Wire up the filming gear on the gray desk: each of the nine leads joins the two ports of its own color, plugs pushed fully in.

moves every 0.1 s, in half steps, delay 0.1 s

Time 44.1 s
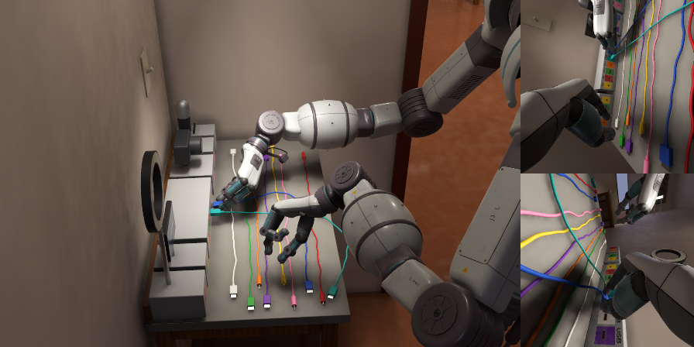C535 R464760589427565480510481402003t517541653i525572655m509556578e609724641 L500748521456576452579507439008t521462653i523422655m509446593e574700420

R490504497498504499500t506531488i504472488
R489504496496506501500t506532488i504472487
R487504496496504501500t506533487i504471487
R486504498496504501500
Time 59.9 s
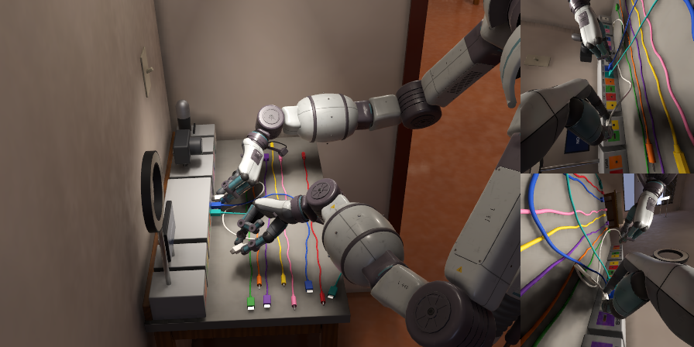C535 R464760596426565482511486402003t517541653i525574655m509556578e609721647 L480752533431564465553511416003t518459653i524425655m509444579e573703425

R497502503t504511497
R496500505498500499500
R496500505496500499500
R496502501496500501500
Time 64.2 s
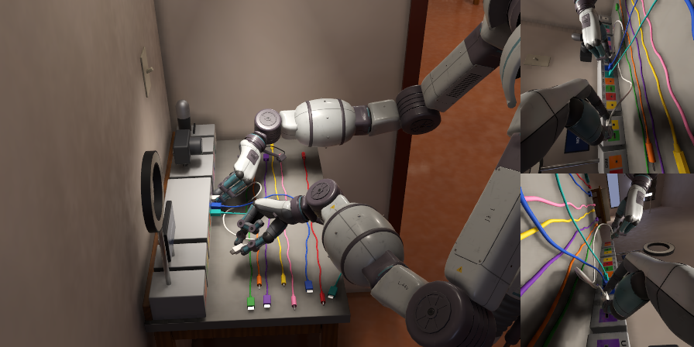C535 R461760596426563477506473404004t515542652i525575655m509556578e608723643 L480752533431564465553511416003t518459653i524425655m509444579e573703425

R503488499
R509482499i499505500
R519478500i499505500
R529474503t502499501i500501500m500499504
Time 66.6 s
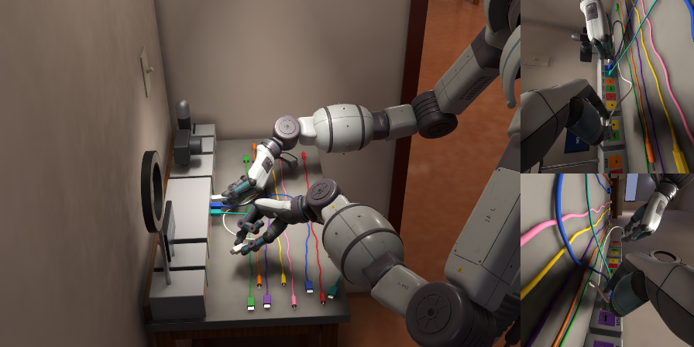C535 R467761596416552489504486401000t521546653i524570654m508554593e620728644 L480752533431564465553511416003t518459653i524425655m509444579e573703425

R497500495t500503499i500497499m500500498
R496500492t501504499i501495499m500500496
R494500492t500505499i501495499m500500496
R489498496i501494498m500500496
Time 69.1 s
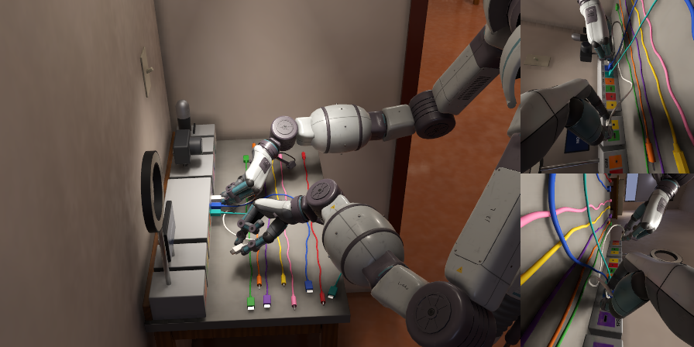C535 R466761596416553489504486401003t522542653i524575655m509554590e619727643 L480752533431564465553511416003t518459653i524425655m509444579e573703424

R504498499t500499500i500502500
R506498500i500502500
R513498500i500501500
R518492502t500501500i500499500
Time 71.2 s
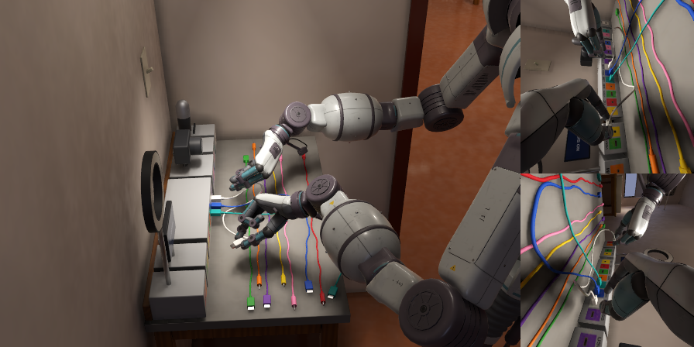C535 R475751600417555495498487401007t521539653i524577655m509554593e627726651 L480751540430563467551511414003t518459653i524425655m509444579e571704427

R566460575503532490500 L509486612499514504500e471526573
R567462573501532490500 L507490611499514504500e470524575
R565462575501532490500e574506504 L508494609499514504500e472522577
R563462574501532490500e569510494 L506492609501514504500e473518578
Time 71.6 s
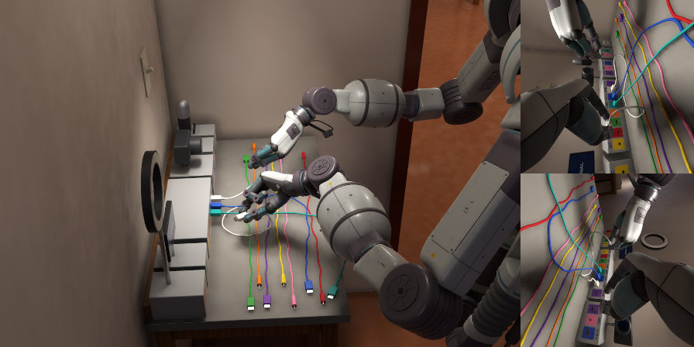C535 R489743617422561514474489404007t521539653i524577655m509554593e643725658 L482749563425561473542511410003t518459653i524425655m509444579e565710443

R562462576501532490500e564508491 L505494611501514504500e475516578
R564464577499532489500e558508489 L501494609501514504500t501492498e475512580
R564464577499534489500 L499496611501516504500e477508581
R564464577499534489500 L497500610501516504500t501491498i501508498e477506581
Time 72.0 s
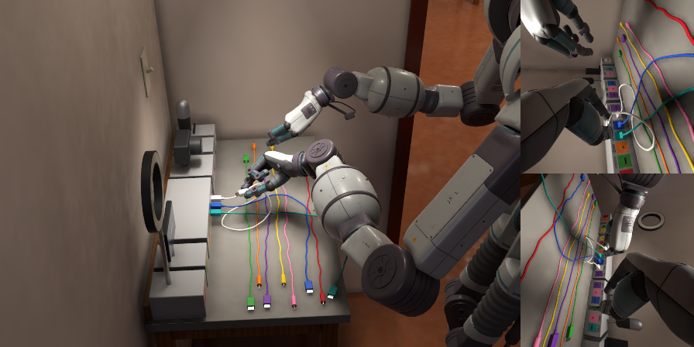C535 R503735634432567531452492413007t521539653i524577655m509554593e657726657 L483748587421558481532512406003t518458653i524425655m509444579e559713460

R564462577497534489500 L493500609501514504500t502490497i502509497e478502583
R563464579497534489500 L491504608499514502500t502488497i502511497m500500499e479498586
R561464578497534489500 L487502609501514503500t503487496i502512496e479492586
R561466578495532488500 L485506608501516504500t503486496i502513496e480490584
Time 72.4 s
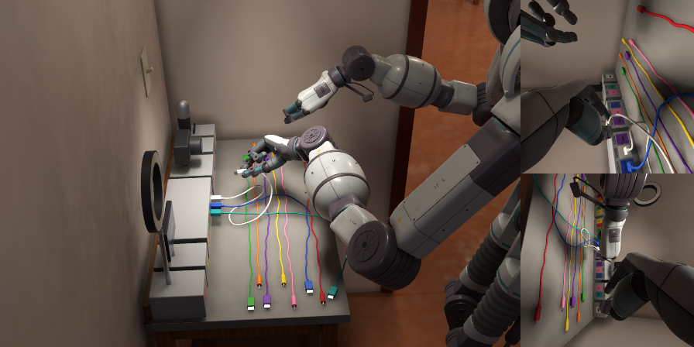C535 R518727651447572544432494427007t521539653i524577655m509554593e666727655 L481748611418556489522513403002t517457653i524425655m509444579e555714478

R561466578495532488500 L479508607501516504500e481488586
R563464581495534490500 L475508605501514503500e483484589
R563462581495534490500 L471506606503514503500e486478590
R560466577495532490500 L473508600501514504500e489478589
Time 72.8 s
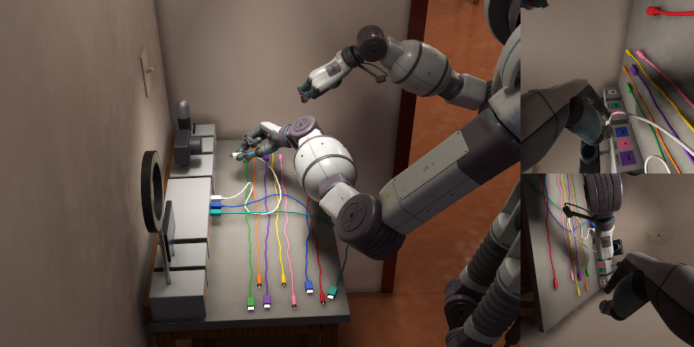C535 R532720668464577552416497446007t521539653i524577655m509554593e672726655 L476750635416554497512513402002t517457653i525425655m509444578e551711498

R549472564494526492500 L476506583501512503500e492478573
R536482545495520494500 L483506560502510501500
R518490522 L488500530
R505498506501504498500
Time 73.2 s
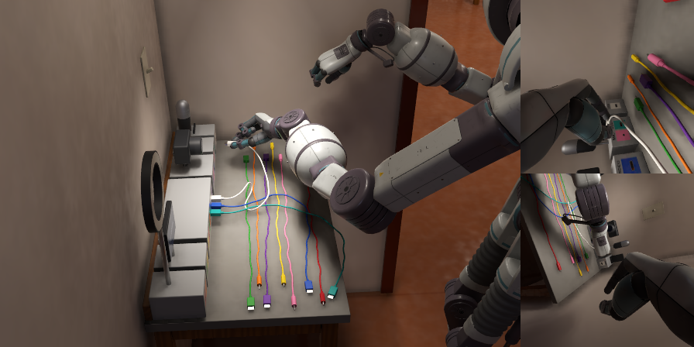C535 R542715681476581554408499461007t521539653i524577655m509554593e675725657 L471750652415552504504514401002t517457653i525425655m509444578e549706516

R500500500 Lt504488497i501511497
Lt504493498i500507498
Lt504494499i500505499
Lm500500501
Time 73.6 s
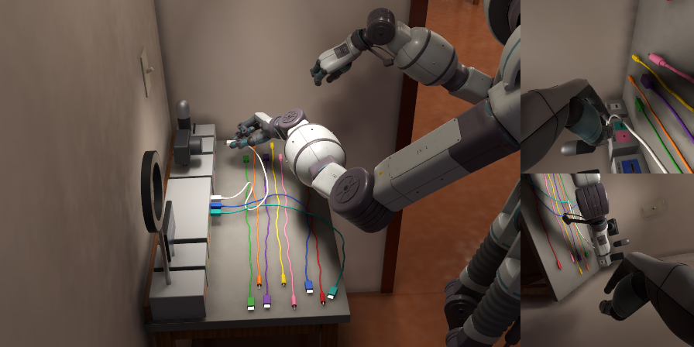C535 R542714681477581554408499462007t521539653i524577655m509554593e674725657 L471751651415552504504514401002t518458653i524425655m509444578e549706515

R500502500
R500502500 Lt502494498
R500502500
hold
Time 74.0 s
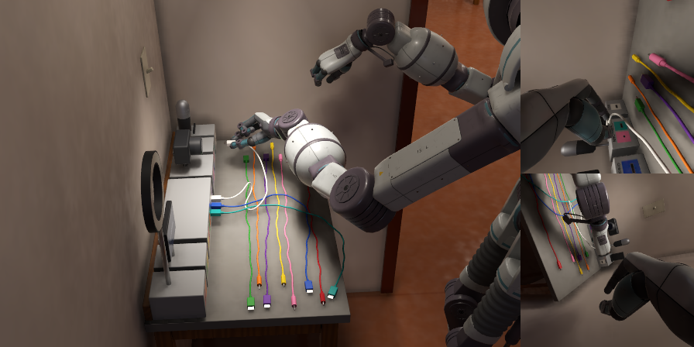C535 R542715681477581554408499462007t521539653i524577655m509554593e674725657 L471751651415552504504514401003t519458653i524424655m509444579e549706515

hold
L498504514
L495506530
L493508550e493472555
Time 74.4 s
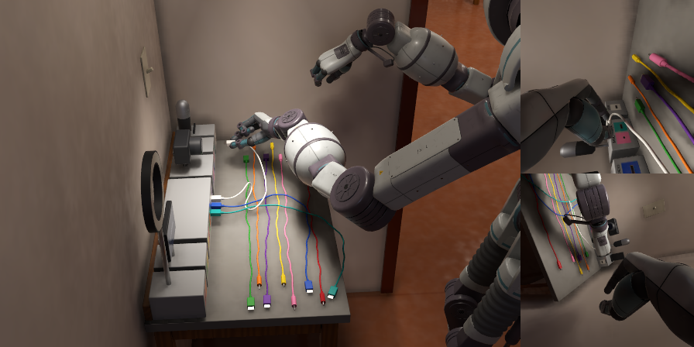C535 R542715681477581554408500462007t521539653i524577655m509554593e674725657 L471751653415552504504514401003t519458653i524424655m509444579e550706516

L490510564e482452572
L487510569t501493499i501507498e481442580
L488514565t501492498i501509497e491446583
L488508557t501490497i501510497e506460575
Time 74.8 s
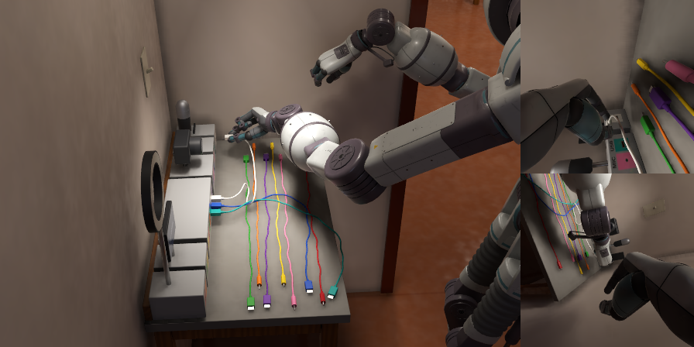C535 R542715681477581554408500462007t521539653i524577655m509554593e674725657 L468754666414552504504514401003t518458653i524425655m509444579e548698531

L491504548t502488497i502511497
L498506533t503487496i502512496m500500499
L500502521t503486496i502513496
L497500510t503488497i501511497
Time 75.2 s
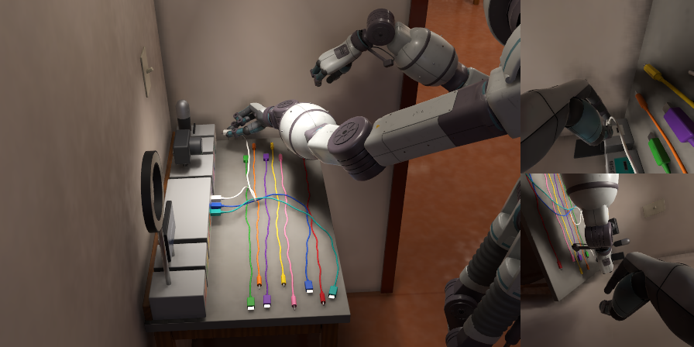C535 R542715681477581554408500462007t521539653i524577655m509554593e675725657 L467755676415552504504514401002t517458653i524425655m509444579e551692546

L497500503t502492498i500506498
Lt502494499i500505499
Lm500500501
Li501506498
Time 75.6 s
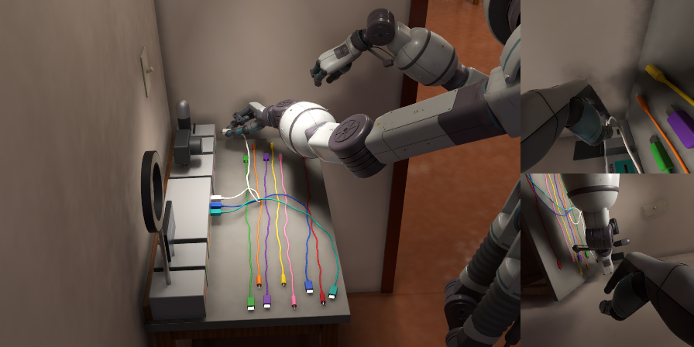C535 R542715681477581554408499462007t521539653i524577655m509554593e674725657 L466755676415552504504514401003t517458653i524424655m509444578e551692547

hold
hold
hold
hold
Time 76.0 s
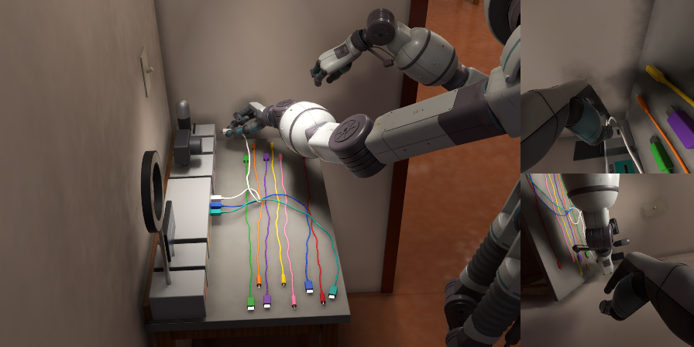C535 R542715681477581554408499462007t521539653i524577655m509554593e675725657 L466755676415552504504514401003t517458653i524425655m509444579e551692547

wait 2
L501514498t502492497i501507498
L497528497t502491497i501508498
L494532498
L492522500499500502500
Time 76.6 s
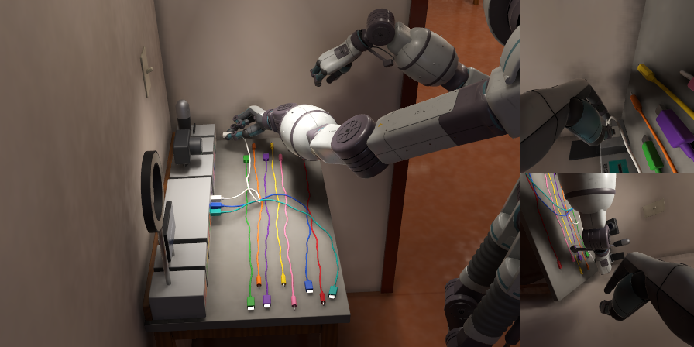C535 R542715681477581554408500462007t521539653i524577655m509554593e675725657 L466759676415552504504514401003t517458652i524425655m509444579e553693548

L492516498m500500499
L492510498
L492502500
L489500501
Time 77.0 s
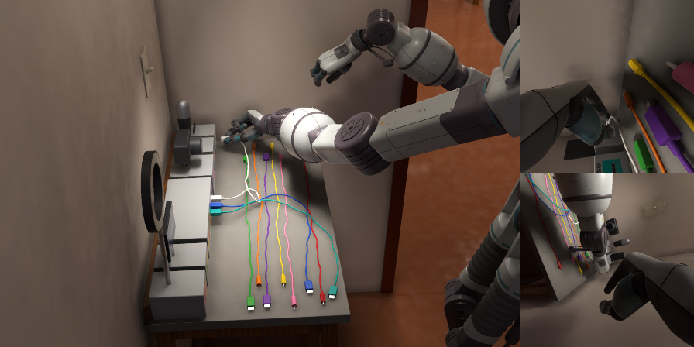C535 R542715681477581554408499462007t521539653i524577655m509554593e674725657 L464761675414551504504514401002t517458652i524425655m509444578e555693551

L491500501
L492500500
L494500498
R500500500 L495500496
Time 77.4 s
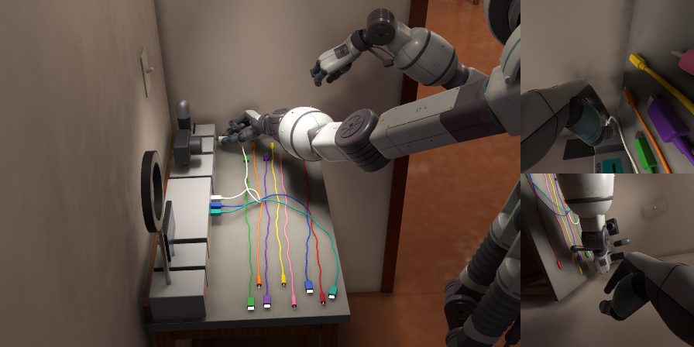C535 R542715681477581554408499462007t521539653i524577655m509554593e675725657 L462761675414551504504514401002t517458652i524425655m509444578e555692553

L498502499
L497502503
L496500505
L498500506
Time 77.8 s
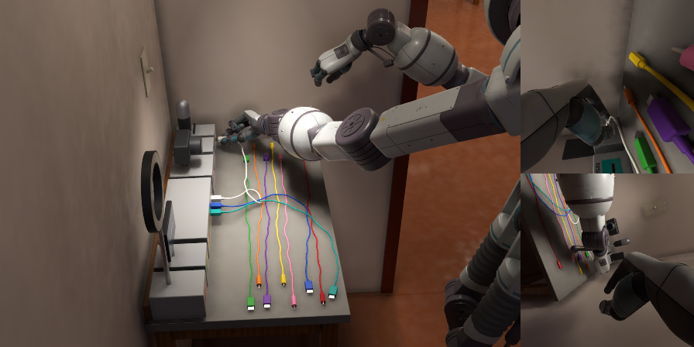C535 R542715681477581554408499462007t521539653i524577655m509554593e675725657 L462762676414551504504514401002t517458652i524425655m509444578e556691553

L497500503t503489497i502510497
L497500501503500499500t503487496i502512496
L497500497t503485496i502514496
L495502494502500501500t503483495i502516495
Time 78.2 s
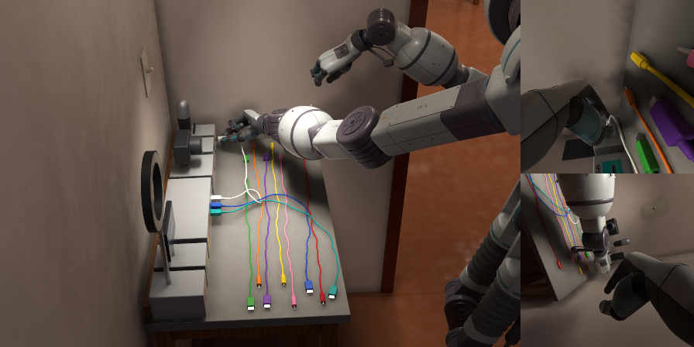C535 R542715681477581554408499462007t521539653i524577655m509554593e675725657 L462762676415552505504515401002t518457652i524425655m509444578e556691555

L495502494504500501500t503481494i502518494
L495500496i503519493
L492500498504500499500t504481494
L489502501506500502500
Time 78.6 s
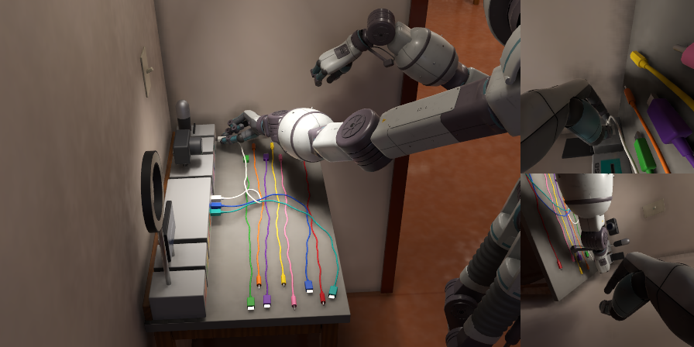C535 R543715681477581554408499462007t521539653i524577655m509554593e675725657 L461761676414551506504517402001t517457652i524425655m509445578e556692553

L492504500504500501500
hold
hold
hold
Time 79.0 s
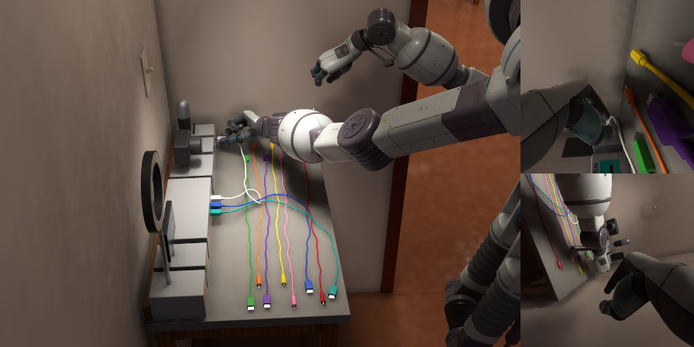C535 R543715681477581554408499462007t521539653i524577655m509554593e675725657 L461762676414551507503519402001t517457652i525426655m509445578e557692554

L490502497502500501500t505477492i503522492e497492503
L488502498506500500500t506470488i504528488e496490505
L486502498506500500500t506469488i504529488e496492505
L487504496506500500500t506469487e497494503
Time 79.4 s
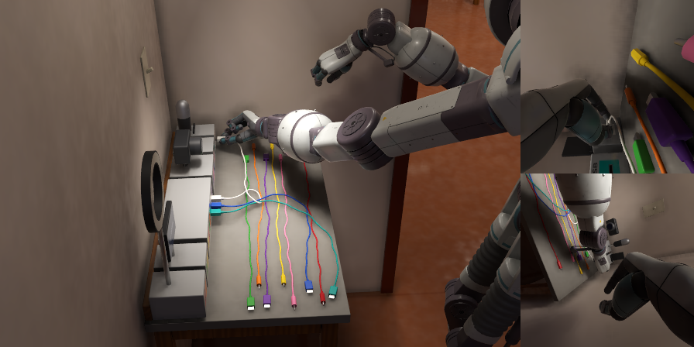C535 R543715681477581554408499462007t521539653i524577655m509554593e675725657 L461762676414551509503522403001t518456652i527426655m509445578e556691554

hold
Li503529487
Lt506470488
hold
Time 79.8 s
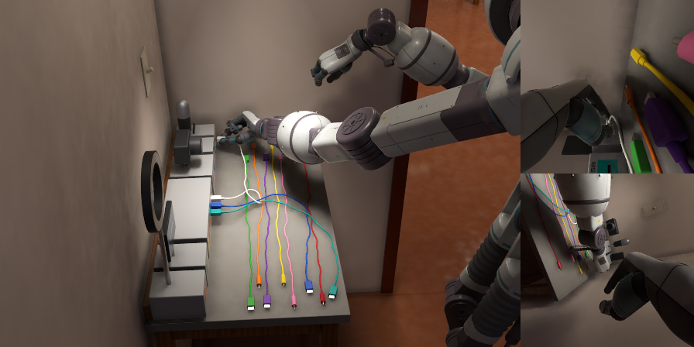C535 R543715681477581554408499462007t521539653i524577655m509554593e675725657 L460762676414551510503524403000t517456652i526426655m509445578e556691554

hold
L485502500t507466486i504532485
L484502499502500501500t508464484i505535483
L480502498504500501500
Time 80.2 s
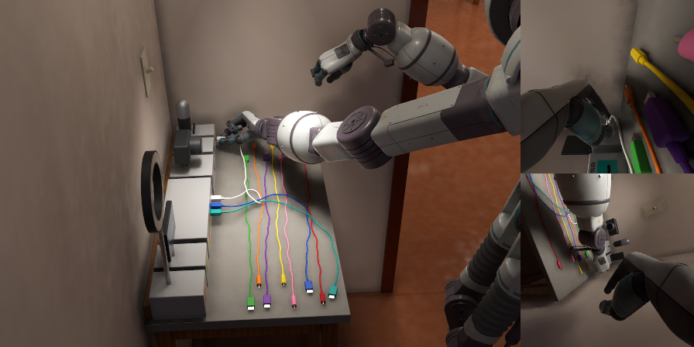C535 R543715681477581554408499462007t521539653i524577655m509554593e675725657 L460762676414551510503525403000t517456652i526426654m509445578e556691555

L480504496504500499500t510463484
L480504496
L477504495t510464484i506535483
L475504494
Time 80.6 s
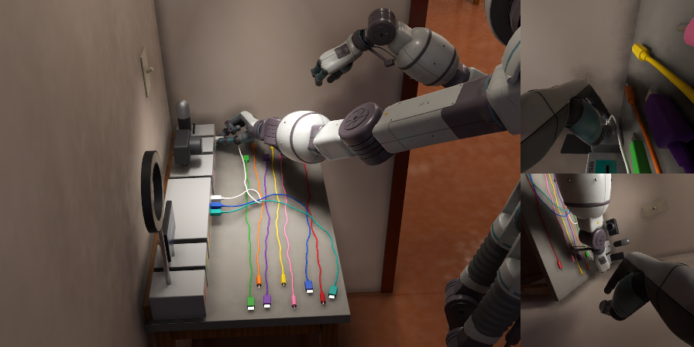C535 R543714681477581554408499462007t521539653i524577655m509554593e675725657 L459762676414551512503527404000t516456652i525427654m509445578e557690557

L475504494
hold
L476504490
hold
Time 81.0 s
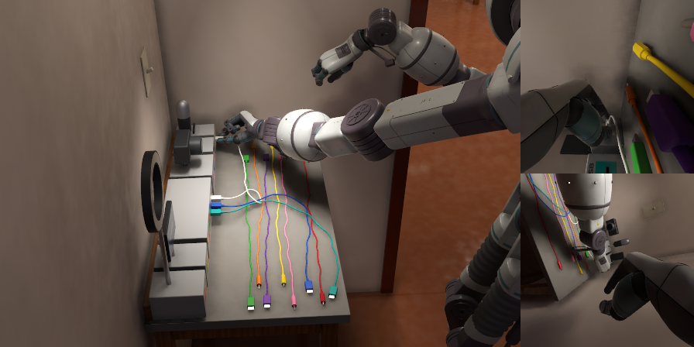C535 R543714681477581554408499462007t521539653i524577655m509554593e675725657 L458762677415551512503527404001t515458652i524428654m509445578e558689559

hold
L483504493t505480494i503518493
L489502494t500501500i500501500
L494500498i500499500
L500500500
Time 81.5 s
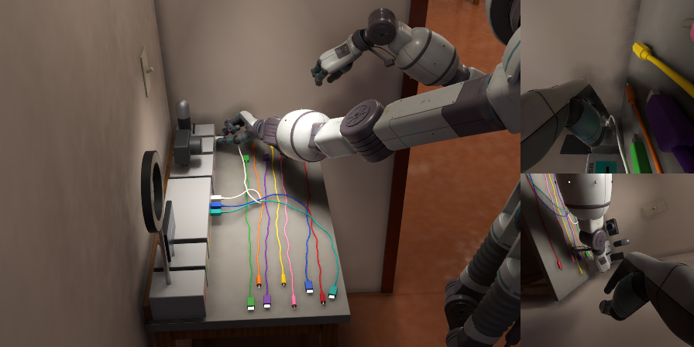C535 R543715681477581554408499462007t521539653i524577655m509554593e675725657 L458762677414551511503527404003t515459652i524428654m509445578e558689558

L506498502t501500500
L504494501t501500500i500499500
L504490501t501502500i500499500
L504486501i500498499
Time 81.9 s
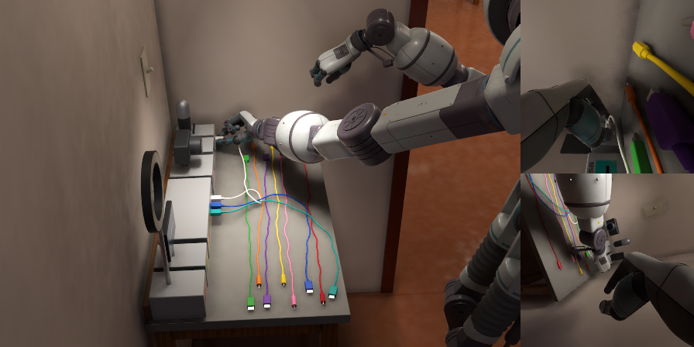C535 R542715681477581554408500462007t521539653i524577655m509554593e674725657 L458762677414551511503527404006t515461652i524426654m509445578e557690557

L510484501i500499499
L515482500t500500499i500501500
L525474501t501500500i499500501m500501503
L531468501t503500501i499498501m500501507
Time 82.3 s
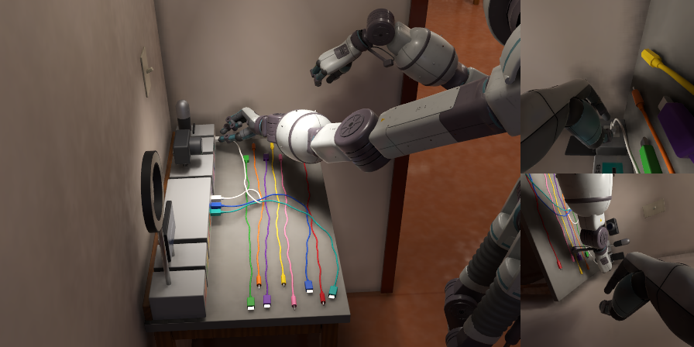C535 R542715681477581554408499462007t521539653i524577655m509554593e675725657 L461759677415551511503527404008t516463652i524425653m509445578e555692552

L523478501t504500501m500501509
Lt504500501i500498501m500499506
L500500500m500500503
Lt502500500i500499500m500500503
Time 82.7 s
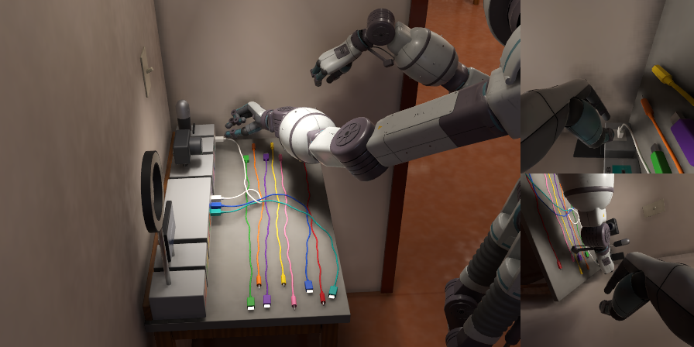C535 R542715681477581554408499462007t521539653i524577655m509554593e675725657 L465754677415551511503527404008t519463653i523422655m509446587e552693546

L500502500t501499500i500501500
L499510497496500501500m500500503
L499522496490500499500m499500503
L499536496484500499500
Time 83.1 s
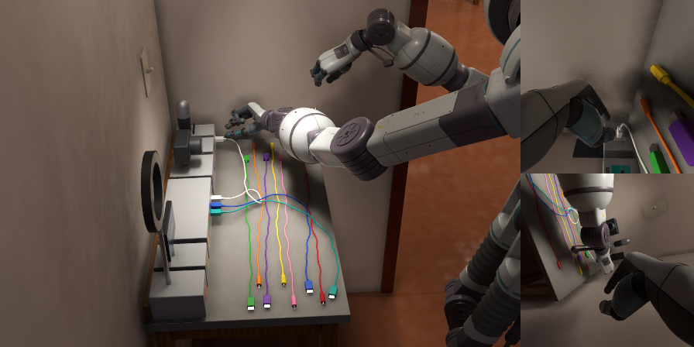C535 R542715681477581554408499462007t521539653i524577655m509554593e675725657 L465755677414551511503526403008t521462653i524422655m509446590e552693547

L497542495480500498500m500500502
L499528497i500499500
hold
L502500501498498499500
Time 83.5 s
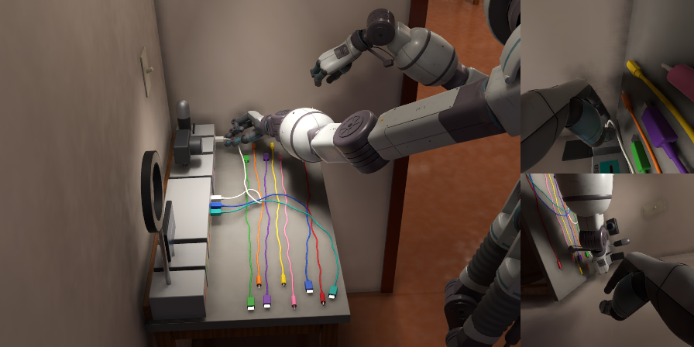C535 R542715681477581554408499462007t521539653i524577655m509554593e675725657 L465763676415552505503515401007t521462653i524423655m509446593e554692551

Lt500498500i500503500
L499500502500500500500t500495500i500506500
Lt500495500
L498500499t500495500
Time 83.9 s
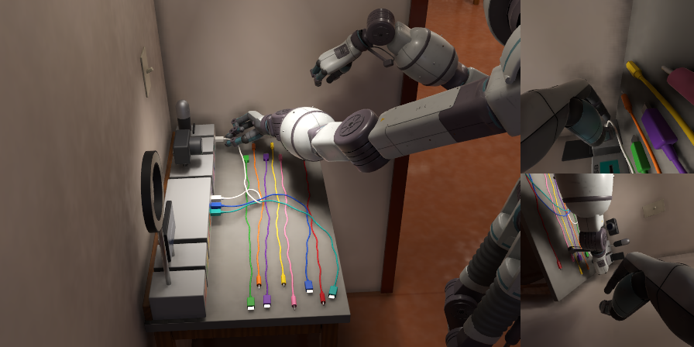C535 R542715681477581554408499462007t521539653i524577655m509554593e675725657 L465763676415552504504514401004t521460653i524425655m509446593e555691552

Lt501490497i502511496m500500498
Lt500499500i500501500m499500500
Lt500501500
L499500504t500502501i500501500m500500501
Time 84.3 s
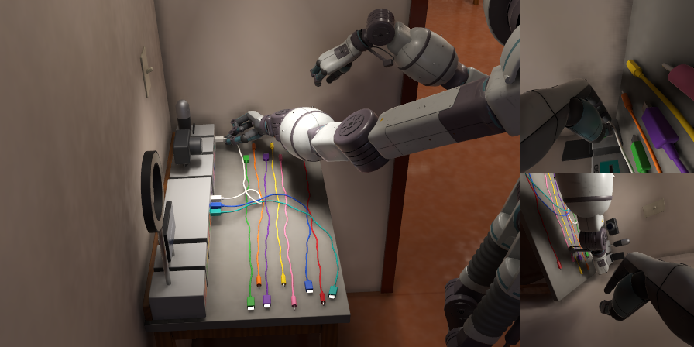C535 R542715681477581554408499462007t521539653i524577655m509554593e675725657 L464763676415552504504514401000t521454652i524429655m508446592e555691552

L496500507i500499500
L493498508i500499500
L491498503i500499500
L490500499
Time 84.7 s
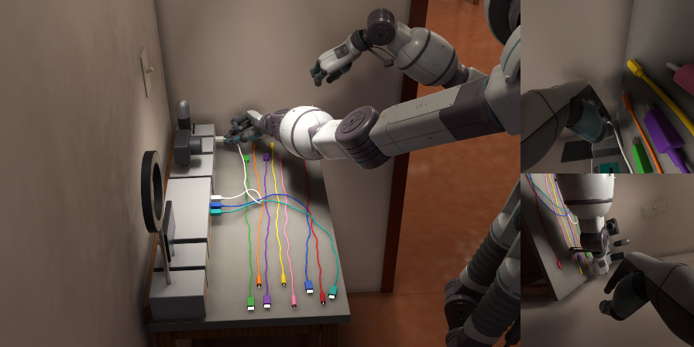C535 R542715681477581554408499462007t521539653i524577655m509554593e675725657 L463763677415552504504514401000t522455653i524428655m508446593e556690555

L489502494
L485502493t499500500
L483502495
L478504495
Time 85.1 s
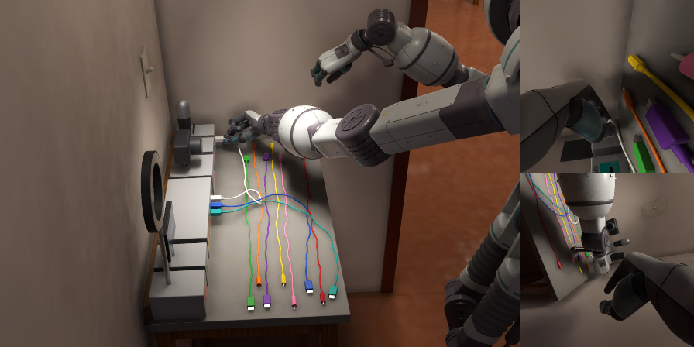C535 R543715681477581554408499462007t521539653i524577655m509554593e675725657 L462763676415552504504514401000t523455653i524429655m508446593e556690555

L477504495t497501500
L477506493t496500500
Lt497496499i501504499m500500499
L487504496t497495499i501505499m500500497
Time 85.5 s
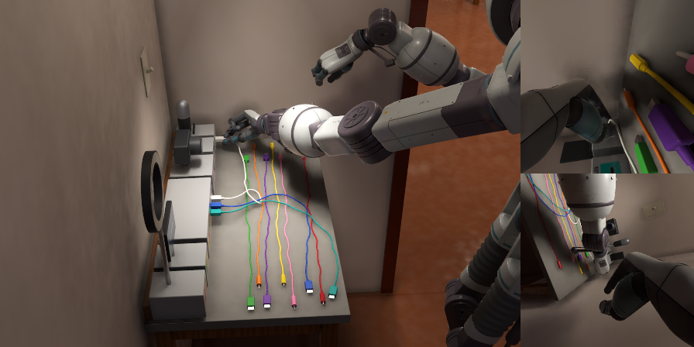C535 R543714681477581554408499462007t521539653i524577655m509554593e675725657 L462762677415553504504514401000t525456653i524429655m508446593e557689557

L494502498
L494502498m500500497
Lt497494498m500500498
Lt497493498i500505498m500500497
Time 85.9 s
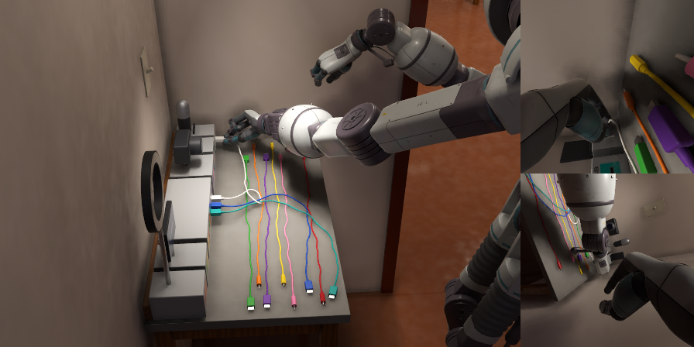C535 R542715681477581554408499462007t521539653i524577655m509554593e674725657 L462762677415553504504514401000t525455653i525430655m509446589e556690556

Li500506498m500500497
Lt498492498i501507498m500500496
L492502498
L494500498t498496499i501503499m500501500
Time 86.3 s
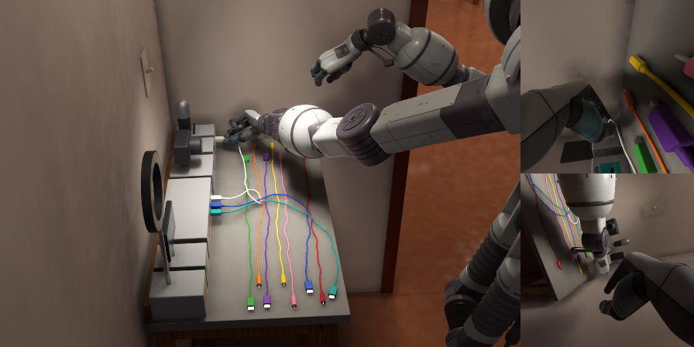C535 R543715681477581554408499462007t521539653i524577655m509554593e675725657 L462762677415552504504514401000t524454653i525431654m509446586e556690556

L498500499t497502500i499496500m500500505
Lt497507500i499492500m500500508
L498500499t497507500i498491501
L501500498t497507500
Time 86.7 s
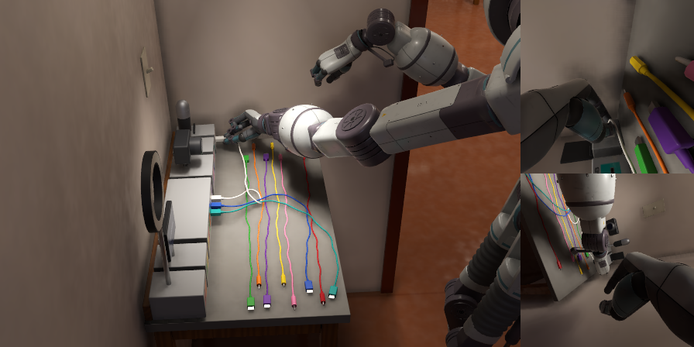C535 R542715681477581554408499462007t521539653i524577655m509554593e674725657 L463762677415552504504514401000t524456653i524428654m509446590e556690556

L504500499t498505500i500498500
L513500500t499501500
L520492502t500499500
L520468502e473498466
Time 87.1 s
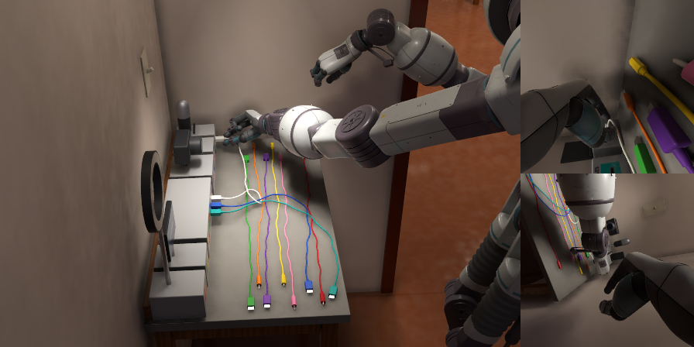C535 R542715681477581554408499462007t521539653i524577655m509554593e675725657 L464762677415552504504514401008t521463653i524423655m509446593e555691553

L515446500
L507458498
hold
hold
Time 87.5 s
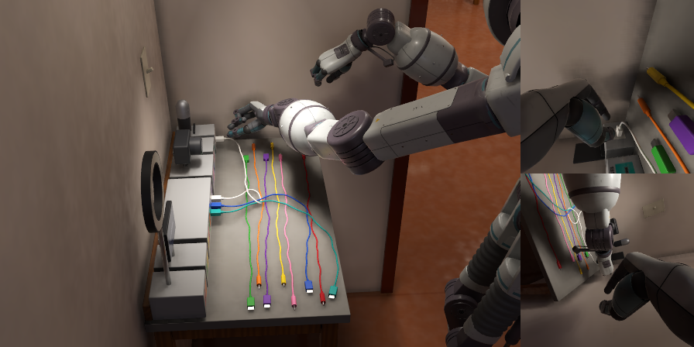C535 R542715681477581554408499462007t521539653i524577655m509554593e675725657 L467754677415552504504514401007t521462653i524423655m509446593e550690548

hold
hold
hold
R492504498500502500500 L504496480501494498500
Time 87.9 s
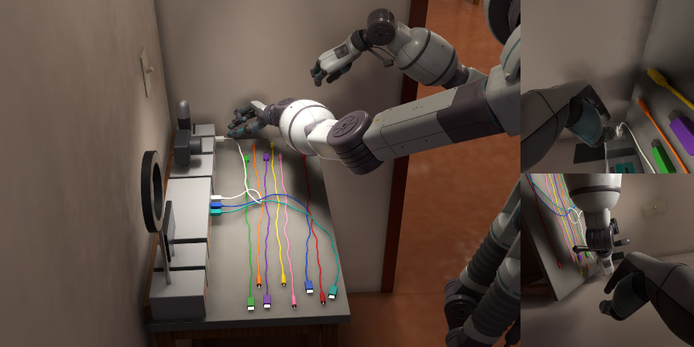C535 R542715681477581554408499462007t521539653i524577655m509554593e675725657 L467754677415552504504514401007t521462653i524423655m509446593e550690548

R484510497 L512492456501488498500
R480514496499504502500 L519492426501482496500
R479514493 L522490409501476496500e479530414
R475514494501504503500 L525488399502474494500e483528413
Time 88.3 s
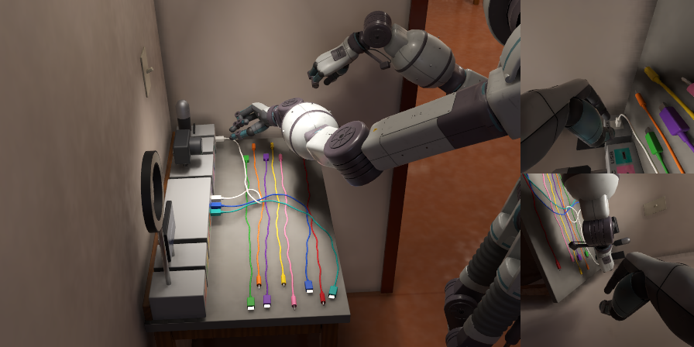C535 R540717681478581554407499463007t521539653i524577655m509554593e672726655 L470753668416554498512515402007t521462653i524423655m509446593e547694538

R468518494501506503500 L526486397500472494500e492528418
R464524495501506504500 L526488397499472496500e499530424
R462528494501506504500 L524492398499472496500e501530429
R460526494501506504500 L516492396501470496500e504526434
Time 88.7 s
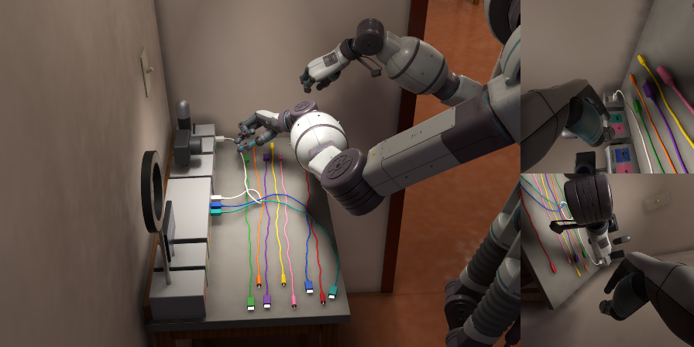C535 R533721680478580555406497467007t521539653i524577655m509554593e667729652 L476751646420557483530515406007t521462653i524423655m509446593e545700520

R461524492501508504500 L512492395501470496500e507522437
R461524492501508504500 L512492395501470496500e509520438
R461526492501506503500 L513494393502470494500e511522438
R461528492501506504500 L511494392502470494500e511520438
